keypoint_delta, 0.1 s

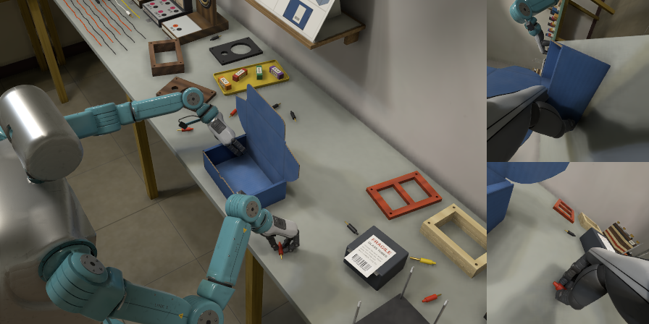R 100 1173 829, 2 100 0, 100 -2 5, 8, tips 15 30 124, 21 52 126, 4 53 125. L -29 1166 1212, 46 87 21, -54 8 84, 4, tips 15 -47 122, 21 -66 124, 4 -68 125. Base. Camera 1969, 0 71 70, 100 1 0

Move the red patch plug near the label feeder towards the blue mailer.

R500504500508499501492499500t501511497i500493498m500496498 L500500500503500496498500504t505481491i500512496m500507498 B500500500
